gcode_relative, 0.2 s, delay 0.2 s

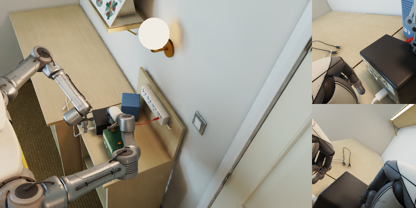R 610 244 862, -6 35 -94, 12 93 34, 0, tips 22 48 87, 19 51 134, 6 47 80, -11 43 71. L 491 284 811, 16 -15 -98, -39 -92 8, 13, tips 16 -30 122, 18 -71 124, 7 -47 80, -11 -44 71. Base. Camera 124 -706 2153, 45 52 -73, 83 -54 13

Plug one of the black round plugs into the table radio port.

T2 G91 G1 X-10.7 Y2.2 Z1.5 A-4.2 B-2.0 C-5.5 S12.6
